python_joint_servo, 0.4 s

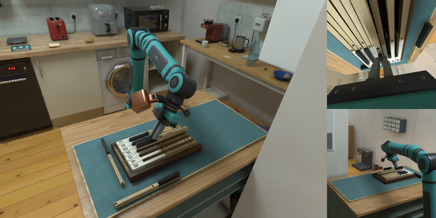R joints -2 9 89 -31 78 87, 773 -94 993, 10 -51 -86, 98 18 0, 10. Camera 1342 -302 1520, -77 33 -55, 36 93 4
arm.servo_j([-0.027, 0.159, 1.552, -0.546, 1.365, 1.510])
arm.gripper.move(0.010)

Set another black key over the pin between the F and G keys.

arm.servo_j([-0.027, 0.160, 1.557, -0.545, 1.360, 1.511])
arm.gripper.move(0.000)
